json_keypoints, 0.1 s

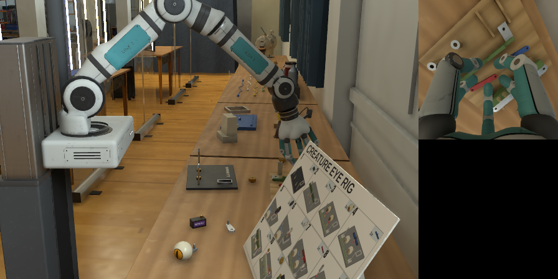R 716 118 90, 32 6 -95, -15 -98 -11, 41, tips 0 -29 146, 27 -9 147, 17 23 147, -17 23 147, -27 -9 147. Base. Camera 401 -1312 551, 1 96 -26, 100 -1 0
{"arm": {"points": [677.3, 111.3, 203.5, 720.4, 148.3, 93.5, 711.3, 88.6, 86.7], "thumb": [0.0, -29.0, 146.4], "index": [26.9, -8.6, 146.8], "middle": [16.6, 22.6, 146.9], "ring": [-16.6, 22.6, 146.9], "little": [-26.9, -8.6, 146.8]}, "base": [0.0, 0.0, 0.000]}

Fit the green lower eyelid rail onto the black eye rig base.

{"arm": {"points": [690.1, 114.6, 194.5, 725.6, 150.5, 81.4, 716.0, 90.1, 75.9], "thumb": [0.0, -28.8, 146.4], "index": [27.2, -8.7, 147.0], "middle": [16.8, 22.9, 147.0], "ring": [-16.9, 22.9, 147.0], "little": [-27.3, -8.7, 147.0]}}
